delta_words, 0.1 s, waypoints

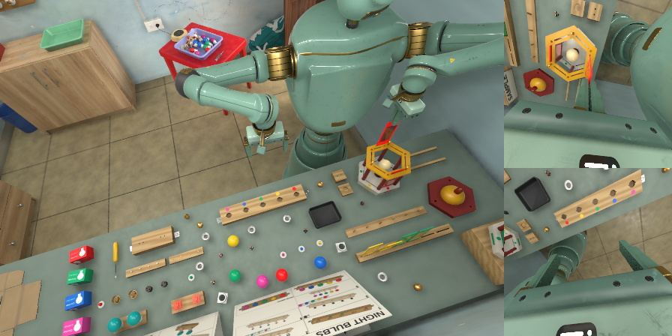R -31 733 495, 0 100 1, -99 0 -11, 110. L 412 739 589, 1 100 0, -26 0 96, 2. Base. Camera 1042, -10 86 50, 99 11 0

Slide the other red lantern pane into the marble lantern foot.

R away 1 tipnear 1 L down 11 away 1 tipaway 0 close 2 B500500500
